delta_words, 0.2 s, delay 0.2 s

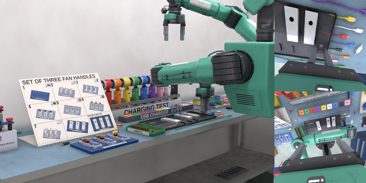R 189 20 1949, 0 100 0, 73 0 68, 110. L 374 408 2054, 0 100 0, 73 0 68, 25. Base. Camera 1255, 0 15 99, 100 0 0

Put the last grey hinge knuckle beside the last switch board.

R right 0 tipaway 0 L left 30 up 30 near 27 tipaway 0 close 5 B500500500
